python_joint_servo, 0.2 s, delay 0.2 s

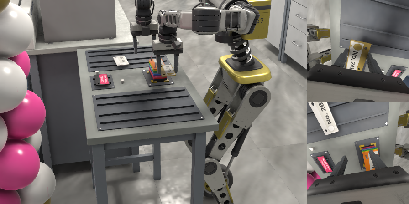R joints 104 28 -102 112 -81 80 -9, 374 -66 105, 0 0 -100, -100 -2 0, 67. L joints 110 45 -111 130 -83 76 -11, 322 145 92, 0 0 -100, 100 -5 0, 55. Torso joints 399. Base. Camera 677 1692 765, -17 -87 -46, -98 20 -1
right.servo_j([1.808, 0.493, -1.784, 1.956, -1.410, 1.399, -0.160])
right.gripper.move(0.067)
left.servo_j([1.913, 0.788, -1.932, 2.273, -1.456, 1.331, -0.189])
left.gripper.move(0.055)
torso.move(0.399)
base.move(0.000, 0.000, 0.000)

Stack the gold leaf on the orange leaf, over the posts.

right.servo_j([1.743, 0.680, -1.834, 1.831, -1.473, 1.385, -0.494])
left.servo_j([1.918, 0.447, -1.848, 2.096, -1.352, 1.317, -0.008])
left.gripper.move(0.049)
